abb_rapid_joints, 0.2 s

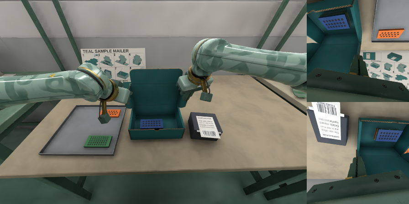R joints 112 36 -91 103 114 -99 80, 566 -137 984, 32 5 -95, -30 95 -5, 2. L joints 106 43 -90 122 81 -88 91, 558 117 984, 64 -18 -75, 32 95 5, 2. Torso joints 240. Base. Head 0 41. Camera 193 0 1282, 76 0 -65, 0 -100 0
T_ROB_R: MoveAbsJ [112.3,36.2,-91.3,103.1,113.5,-99.2,80.2], vmax, fine, tool0;
T_ROB_R: g_MoveTo 2.1;
T_ROB_L: MoveAbsJ [106.0,42.7,-89.6,122.3,81.5,-88.1,91.3], vmax, fine, tool0;
T_ROB_L: g_MoveTo 2.0;
Set_torso [239.7];
Set_base [0.0,0.0,0.0];
Set_head [0.1,40.9];

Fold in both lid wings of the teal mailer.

T_ROB_R: MoveAbsJ [114.8,34.5,-96.0,110.1,106.3,-97.5,105.4], vmax, fine, tool0;
T_ROB_R: g_MoveTo 0.0;
T_ROB_L: MoveAbsJ [107.1,34.7,-95.5,126.1,77.0,-104.2,124.7], vmax, fine, tool0;
T_ROB_L: g_MoveTo 0.0;
Set_base [-0.1,0.0,0.0];
Set_head [-0.1,41.0];
